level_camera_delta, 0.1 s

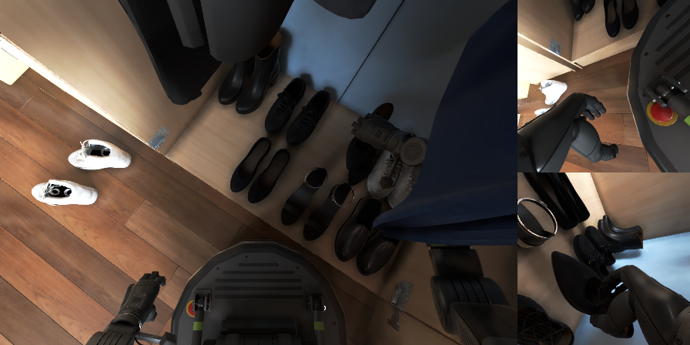R 347 671 282, 33 86 39, -84 7 54, 47, tips 16 13 124, 21 76 125, 4 74 126, -13 70 121, -28 71 109. L -288 700 -201, -12 94 -33, -1 -33 -94, 63, tips 15 -8 124, 21 -86 125, 4 -86 125, -13 -86 122, -27 -88 110. Base. Head 0 46. Camera 869, 0 97 23, 100 0 0

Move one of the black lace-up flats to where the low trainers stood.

R490502496499500500485t500540488i500476494m501485496r500497499l500500500 L500500500500500500501t500500500i500500500m500501500l499498499 B500500500
